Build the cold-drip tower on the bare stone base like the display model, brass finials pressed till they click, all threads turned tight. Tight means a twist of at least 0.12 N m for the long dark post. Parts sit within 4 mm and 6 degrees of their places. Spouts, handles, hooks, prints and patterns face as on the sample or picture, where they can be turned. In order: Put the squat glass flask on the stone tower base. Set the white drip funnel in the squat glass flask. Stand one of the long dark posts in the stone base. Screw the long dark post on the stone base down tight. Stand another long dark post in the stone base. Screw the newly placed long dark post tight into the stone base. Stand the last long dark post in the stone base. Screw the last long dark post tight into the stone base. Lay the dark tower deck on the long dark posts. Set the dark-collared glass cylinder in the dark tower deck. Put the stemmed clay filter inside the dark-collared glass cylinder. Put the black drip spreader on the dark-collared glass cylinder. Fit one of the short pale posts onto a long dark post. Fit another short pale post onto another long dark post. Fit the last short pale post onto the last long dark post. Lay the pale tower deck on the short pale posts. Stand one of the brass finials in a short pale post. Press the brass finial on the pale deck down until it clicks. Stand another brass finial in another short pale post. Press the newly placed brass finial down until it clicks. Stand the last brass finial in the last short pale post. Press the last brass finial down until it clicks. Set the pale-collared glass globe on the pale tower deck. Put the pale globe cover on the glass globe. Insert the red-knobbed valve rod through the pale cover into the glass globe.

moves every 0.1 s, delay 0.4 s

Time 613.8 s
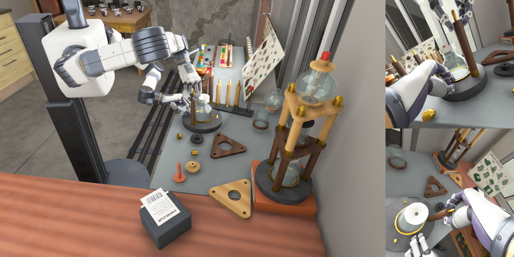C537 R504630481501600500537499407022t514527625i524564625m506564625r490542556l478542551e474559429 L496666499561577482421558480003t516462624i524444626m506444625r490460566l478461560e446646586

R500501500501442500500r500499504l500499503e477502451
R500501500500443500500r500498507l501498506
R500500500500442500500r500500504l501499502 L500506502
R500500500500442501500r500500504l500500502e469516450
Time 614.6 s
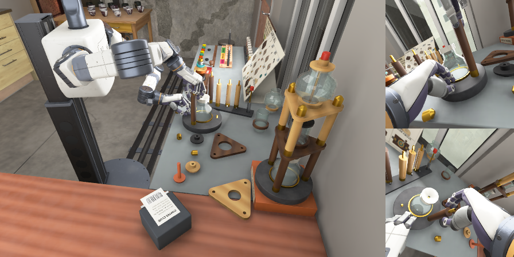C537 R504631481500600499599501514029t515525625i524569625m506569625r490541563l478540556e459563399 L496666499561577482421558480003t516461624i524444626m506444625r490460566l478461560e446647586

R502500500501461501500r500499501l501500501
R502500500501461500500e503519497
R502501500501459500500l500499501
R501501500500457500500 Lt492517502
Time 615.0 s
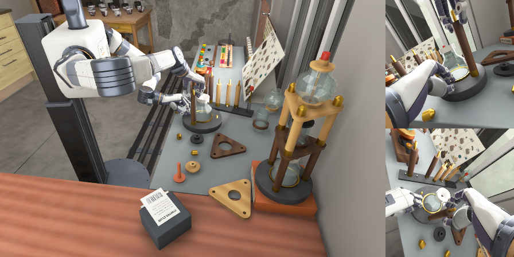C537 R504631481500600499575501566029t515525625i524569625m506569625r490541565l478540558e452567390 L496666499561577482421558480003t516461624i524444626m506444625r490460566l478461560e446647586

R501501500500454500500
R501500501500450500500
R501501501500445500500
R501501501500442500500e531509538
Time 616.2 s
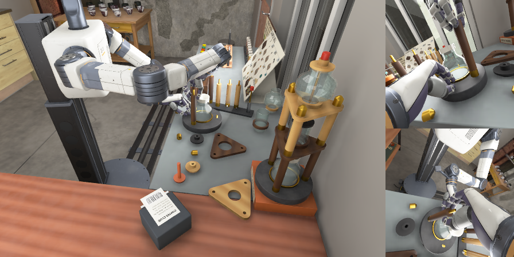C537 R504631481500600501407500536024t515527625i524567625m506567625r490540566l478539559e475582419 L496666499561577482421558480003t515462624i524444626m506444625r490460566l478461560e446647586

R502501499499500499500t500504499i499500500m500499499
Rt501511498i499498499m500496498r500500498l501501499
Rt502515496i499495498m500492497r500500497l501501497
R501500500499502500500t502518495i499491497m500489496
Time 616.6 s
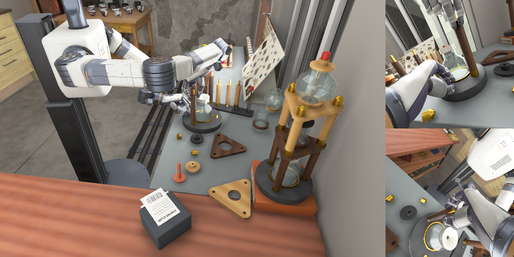C537 R504630481499600501400499497021t515527624i524563626m506563626r490540566l478539559e478580425 L496666499561577482421558480003t515462624i524444626m506444625r490460566l478461560e446647586

R500500500499506500500t502518494r500500497l501500497
R500500500500510500500t502520494i498490497m499488496r500500497
R501500500500514500500t502520493m499488495l500500498e496499490
R501500500500521500500t502521493r500500497l500500498
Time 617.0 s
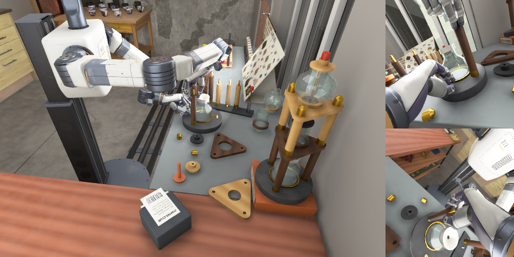C537 R505631481500600500400500497018t515530624i524563625m507563625r490540563l479540557e478580425 L496666499561577482421558480003t515462624i524444626m506444625r490460566l478461560e446647586

R501500501500528500500l500500498
R501501500500539499500e487498470
R501501500500549499500m499488495r500501498l500501498
R501500500500557499500e475496455
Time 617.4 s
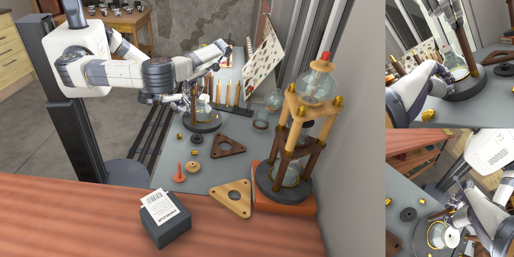C537 R504631481500600500401500512017t515530624i523562625m506563625r490540561l479540555e476580422 L496666499561577482421558480003t515462624i524444626m506444625r490460566l478461560e446647586

R502501500501559500500
R502501500501560500500i499490496r500501499l500501499e468493456
R503501500501561499500
R502501500500556499500e471481471
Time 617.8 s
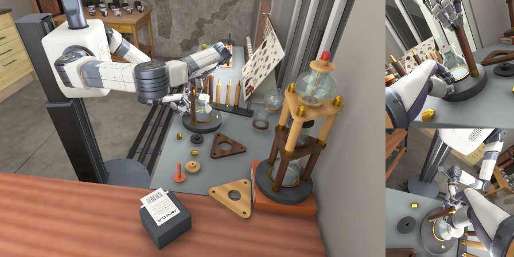C537 R504631481500600499430501572017t516530624i523562625m506563625r490541558l478540552e470579408 L496666499561577482421558480003t515462624i524444626m506444625r490460566l478461560e446647586

R502500500501549499500r500501499e476476481
R503500500501542499500 Lt493517503
R503500500500540499500
R502500499500538500500
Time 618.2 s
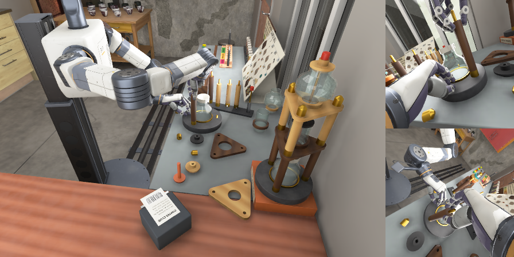C537 R505631481500600499496501600017t516531624i524562625m505562625r490541557l478541551e458575393 L496666499561577482421558480003t515462624i524444626m506444625r490460566l478461560e446646586

R502501499499538500500e498489502
R502501499499539500500t499521493r499501499e504502503
R502501499500544500500
R502501499500548499500
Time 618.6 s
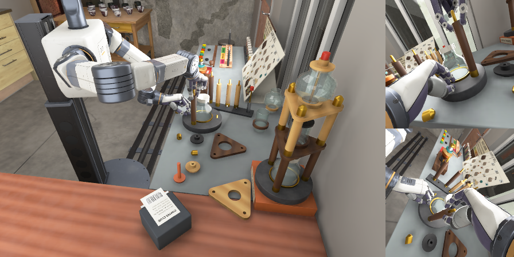C537 R505631481500600500552500585017t517530624i524562625m505562625r490542556l478541551e452566391 L496666499561577482421558480003t515461624i524444626m506444625r490460566l478461560e446647586

R502501499500553499500
R503501499500557500500e529487541 Lt493518503
R503501498500559500500
R502500498499560500500e529488553
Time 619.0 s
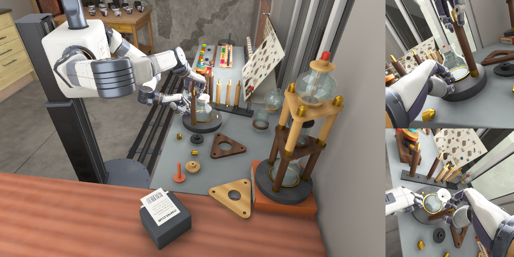C537 R505631481500600500590500544017t517530624i524562625m505562625r490543556l478542551e456565394 L496666499561577482421558480003t515461624i524444626m506444625r490460566l478461560e446647586

R502501498499560500500 Lt494518502
R502501498499560501500e521494550
R501501497499561501500e514486550
R500501498499560501500e507477549
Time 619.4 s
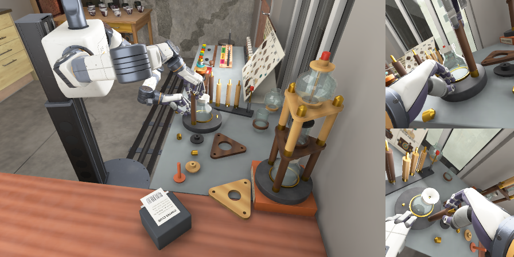C537 R505631481500600501595500469017t517530624i524562625m505561625r489543556l478542551e467561412 L496666499561577482421558480003t515461625i524444626m506444625r490460566l478461560e446647586

R500501498499552501500e502478542
R500500498499542501500e500485530
R500500498500525501500
hold
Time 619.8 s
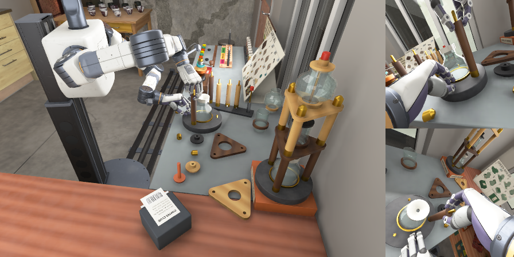C537 R505631481501600500533500406017t516529624i524561624m505561625r489543556l478542551e473556431 L496666499561577482421558480003t516462624i524444626m506444625r490460566l478461560e446647586

hold
L500506501
hold
R501500499500500500500
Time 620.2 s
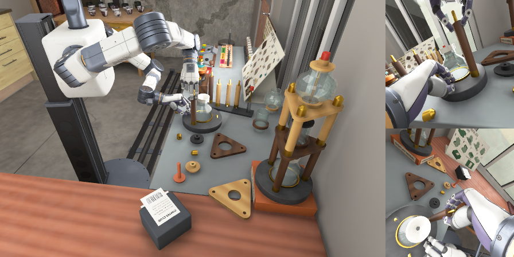C537 R505631481501600500494500400017t515529624i524561624m505561625r489543556l478542551e473553438 L496666499561577482421558480003t516462624i524444626m506444625r490460566l478461560e446647586

hold
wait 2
R500501499500497501500t500514496i499496499m500494498
R500501498500493501500t500502500i500499500m500499500
R500501498500487501500t500498500i500502500m500502500
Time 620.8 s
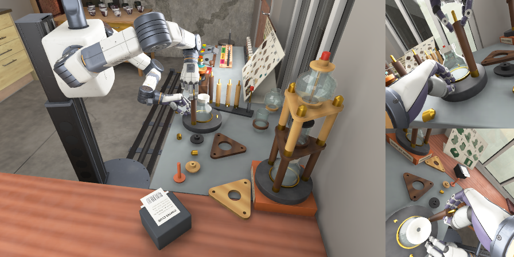C537 R505631481501600500494500400017t515529624i524561624m505561625r489543556l478542551e473553438 L496666499561577482421558480003t516462624i524444626m506444625r490460566l478461560e446647586

R500501499499479501500t500497500i500504500m500504500
R500501500500463501500t500497499i500506500m500507500r500499501l500499501 Lt494518502
R500501501500450501500i500505501r500499502e489490475
R500500500500442501500i500504501m501504500r500498506l501498505
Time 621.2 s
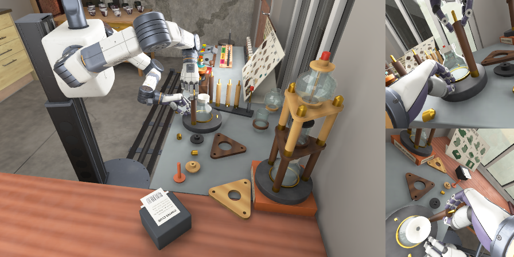C537 R505631481501600500503500400020t515526625i524561625m505562625r489543556l478542551e473552437 L496666499561577482421558480003t516462624i524444626m506444625r490460566l478461560e446647586

R499501500499440501500r500499504l501499504e483495458
R500501500500440501500t500501500l501498504
R500500500500441500500i500501500r501498503l501500504e477506447
R500500500501441500500r501498503
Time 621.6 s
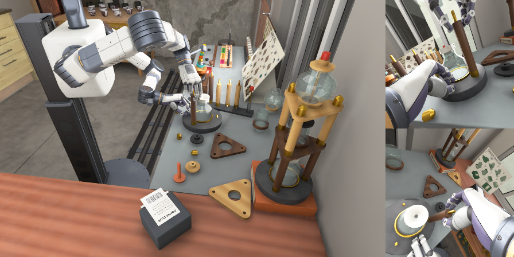C537 R505631481500600500560500420029t515523624i524567625m505569625r490541558l478540553e469549428 L496666499561577482421558480004t516462624i524444626m506444625r490460566l478461560e446646586

R500500500501442500500r500499503e472515449
R501501499501447500500l500500501
R501500499500453500500r500501501
R501501500500458501500r500501501
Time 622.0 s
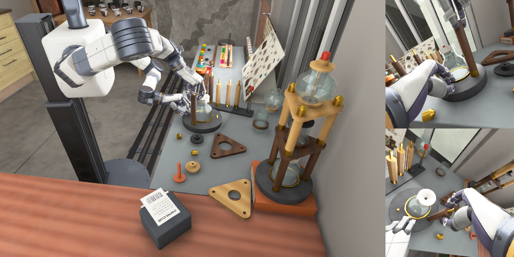C537 R504631481500600499600500500030t515524624i524569625m506569625r491539563l479539559e461551408 L496666499561577482421558480004t516462624i524444626m506444625r490460566l478461560e446646587

R502501500500461501500r500501501 Lt494517503
R502500500501463500500r500500501e497522487
R502499500501463500500r500500501e502535487
R502501500501462500500e507545490
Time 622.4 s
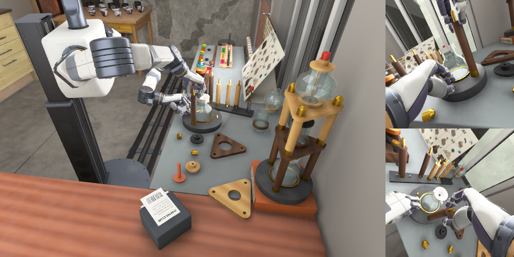C537 R504631481500600499583501555030t515524624i524569625m506569625r490540565l479539559e452557395 L496666499561577482421558480004t516462624i524444626m506444625r490460566l478461560e446647586

R502501500500459500500e511547496
R501501499500456500500e516541506
R501501500500451500500
R501501501500446500500
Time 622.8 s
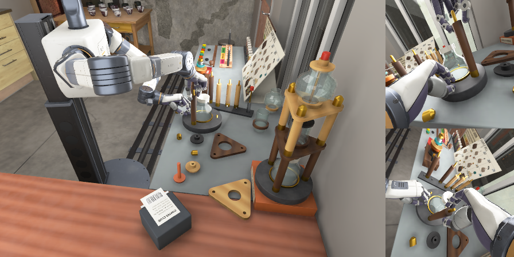C537 R505631481500600500545500589030t515524624i524569625m506569625r490540566l479539559e453569390 L496666499561577482421558480003t515462624i524444626m506444625r490460566l478461560e446647586

R501500501500443500500
R501500501500441500500e532507542 Lt494516503
R501501501500440500500e531499547
R501501501499440500500t500504500i500495500m500495500e528492550
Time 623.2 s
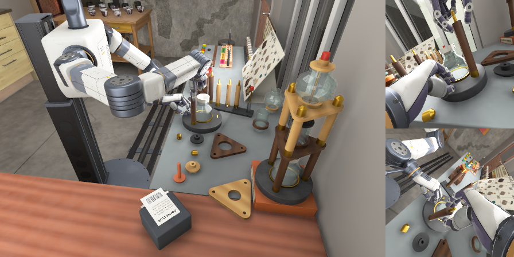C537 R505631480500600499482501598030t515524624i524569625m506569625r490540566l479539559e461582395 L496666499561577483421558480004t515462624i524444626m506444625r490460566l478461560e446646586

R501500501499440500500
R501500500499444500500t500504500i500495500m500495500e519491545
R502500500499463500500t500504500i500495500m500495500
Rt500499500i500495500m500495500 L500505501t494517502
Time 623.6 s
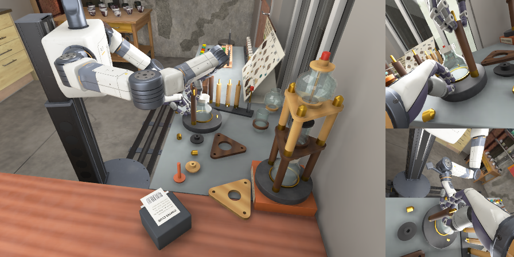C537 R505631481500600501415500553028t515525624i524568625m506568625r490540566l479539559e473583413 L496666499561577482421558480003t515461624i524444626m506444625r490460566l478461560e446647586

Rt499500500i500499500m500499500 L500506501
R501501499499500499500t500509498i499496499m500496498r500500499l500500499 Lt494517502
Rt501518495i498492497m500492496r500500497l500500497
Rt502522493i498489496m500488495l501500497
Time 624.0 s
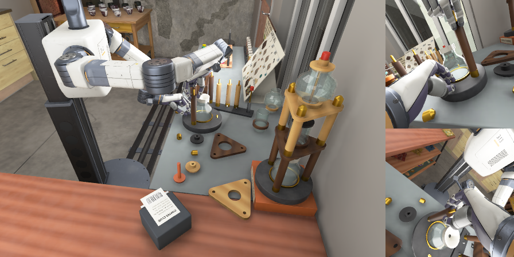C537 R505631481499600501400499503020t515528624i524563626m506564626r490540566l479539559e477581424 L496666499561577482421558480003t516462624i524444626m506444625r490460566l478461560e446647586

R501501499500502500500r500500497
R501500500500505500500t502522493i498489496m499487495r500500497l501501498
R501500500499510500500l501501498
R501500500499514499500r500500497l500500498
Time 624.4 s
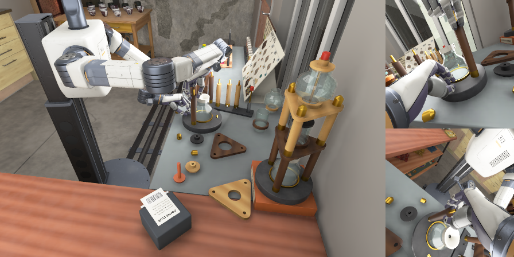C537 R505631481500600500400500503017t515530624i524561625m507563626r490540563l479539557e477581424 L496666499561577482421558480003t515462624i524444626m506444625r490460566l478461560e446647586

R501501500500520499500r500500497l500500498e495498486
R501501500501527500500 Lt495517503
R501501500501538500500r500501498l500501498
R501501500500549500500e480499461
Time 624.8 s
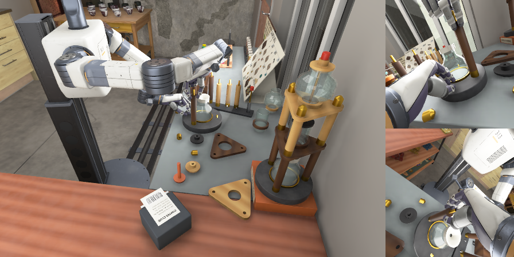C537 R505631481500600499401500515017t515530624i523561625m506563626r491540561l479540554e477581422 L496666499561577482421558480003t515462624i524444626m506444625r490460566l478461560e446647586

R501501500500556500500 Lt495517502
R502501500500559499500m500488495r499501499l500501499
R502501500501560499500e468492457
R502501500501559499500
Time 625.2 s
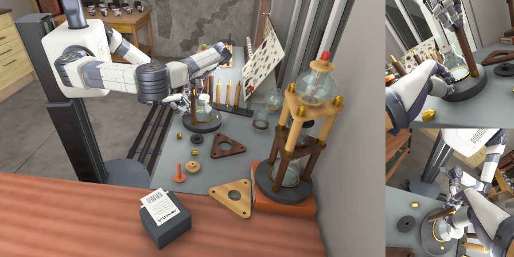C537 R504631481500600499426501568017t515530624i523561625m506563626r491541558l479541552e472581411 L496666499561577482421558480003t515462624i524444626m506444625r490460566l478461560e446647586

R502501500501555499500r500501499
R502501500501549499500e478479482
R502500500501543499500
R502500500500537500500e490477497 L499506501
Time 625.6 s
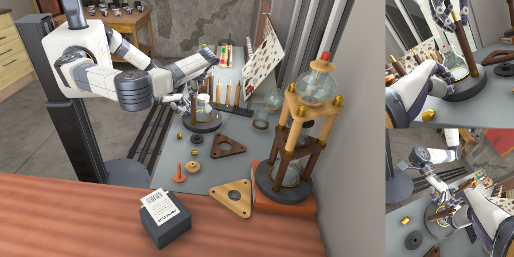C537 R504631481500600499489501599017t516530624i523562625m506563626r490541557l478542551e460578395 L496666499561577483421558480004t516462624i524444626m506444625r490460566l478461560e446646586

R502500500500532500500 Lt494516503
R502500500500529500500 L500506501
R502500499500528500500t500521492r500501499e500487504 L500506501
R502500499500528500500
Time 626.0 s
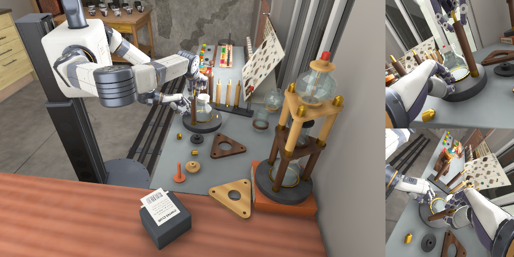C537 R505631481500600500548500588017t516530624i523562625m506563626r490542556l478542551e453570390 L496666499561577482421558480004t516462624i524444626m506444625r490460566l478461560e446646586

R502501500500528500500
R502500500500528500500
R502500499500528500500e510491515
R502500499500528500500
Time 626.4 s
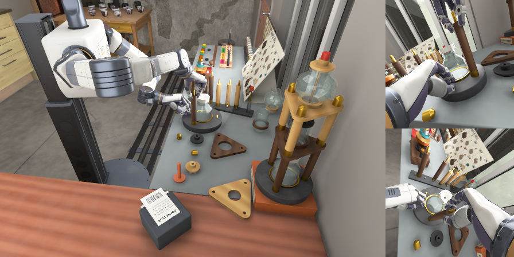C537 R505631481500600500578500563017t516530624i523562625m506563626r490543556l478542551e453565392 L496666499561577482421558480003t516462624i524444626m506444625r490460566l478461560e446647586

R502500499500528500500
R502500499500528500500
R501500499499528500500
R501500499499528500500e514490525
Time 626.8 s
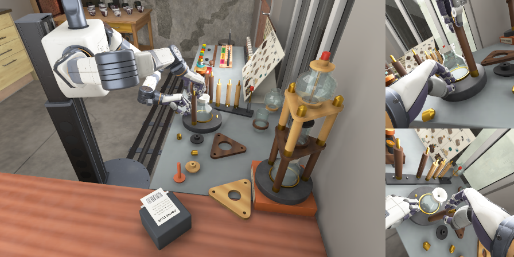C537 R505631481500600500596500529017t515530624i523561625m506563626r490543556l478542551e457562397 L496666499561577482421558480003t516461624i524444626m506444625r490460566l478461560e445647586

R501500499500528500500
R501500499500528500500
R501500499500528501500t499522493i499489497 Lt492518503
R501500499500528501500e512495526
